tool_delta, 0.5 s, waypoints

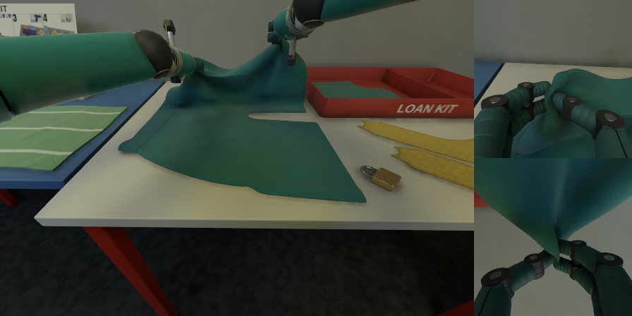R 127 61 609, 2 31 95, -100 0 2, 0, tips 0 -6 142, 12 8 145, -12 7 144. L -138 138 592, 4 31 95, 100 -1 -4, 0, tips 0 5 141, 12 -10 145, -12 -10 145. Base. Head 0 38. Camera 1056, 0 62 79, 100 0 0

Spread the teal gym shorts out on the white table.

R529499482500504500500t500523485i500479489m500481490 L480500482t500477486i500522489m500522489 B500500500
